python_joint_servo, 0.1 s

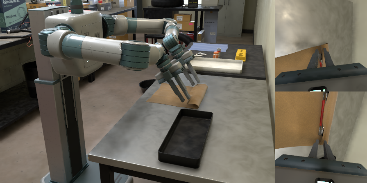R joints 91 16 -102 117 51 -87 16, 608 7 41, 56 0 -83, 83 0 56, 22. L joints 81 53 -91 129 -133 80 -10, 609 243 40, 56 0 -83, 83 0 56, 22. Torso joints 662. Base. Camera 884 -1241 584, -36 86 -37, 93 38 -2
right.servo_j([1.584, 0.273, -1.788, 2.033, 0.898, -1.517, 0.273])
right.gripper.move(0.022)
left.servo_j([1.406, 0.923, -1.586, 2.253, -2.326, 1.396, -0.170])
left.gripper.move(0.022)
torso.move(0.662)
base.move(0.000, 0.000, 0.000)

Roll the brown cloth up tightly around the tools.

right.servo_j([1.615, 0.280, -1.729, 2.058, 1.071, -1.533, 0.251])
left.servo_j([1.445, 0.931, -1.532, 2.280, -2.131, 1.469, -0.201])
torso.move(0.664)
